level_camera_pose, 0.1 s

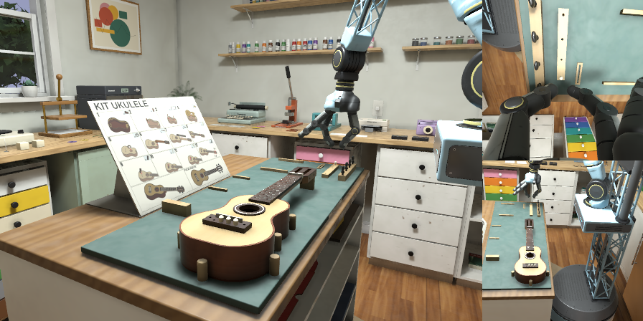R 339 194 1177, -6 100 2, -88 -6 48, 15, tips 0 -20 176, 30 123 158, 0 18 178, -30 125 157. Base. Camera 307, 0 22 98, 100 -1 0
R585548544494600502412494548015t500500500i500500500m500500500r500500500 B500500500

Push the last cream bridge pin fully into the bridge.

R585559545494600503412494547015i500502499r500501500
